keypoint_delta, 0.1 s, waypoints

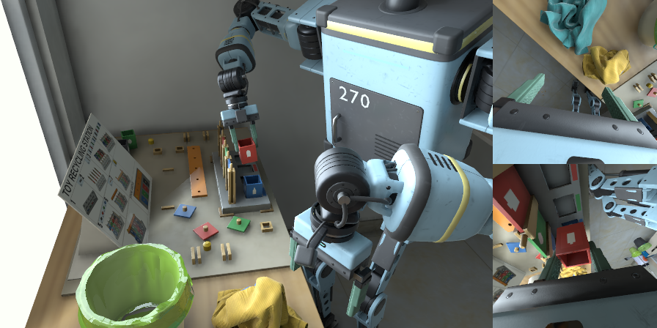R 3 594 1041, 21 89 -41, 97 -14 20, 49. L 129 502 424, 0 100 0, -65 0 76, 110. Base. Camera 771, 0 54 84, 100 -1 0

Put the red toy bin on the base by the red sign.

R515548580479495504461513496 L500500500 B501500500
